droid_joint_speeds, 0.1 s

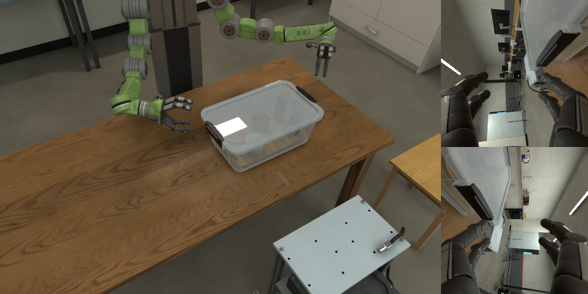R joints 18 18 51 36 114 -105 -41, 681 -131 1030, 39 91 -14, 6 13 99, 90, tips 19 -53 147, 18 53 147, -18 52 147, -18 -53 146. L joints 62 20 53 28 124 -119 -39, 543 534 1028, 83 -55 -14, -12 8 -99, 90, tips 19 53 147, 18 -53 146, -18 -52 146, -18 53 147. Torso joints 624. Base. Camera 1702 -340 1939, -66 22 -72, 32 95 0

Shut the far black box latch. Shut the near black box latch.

done
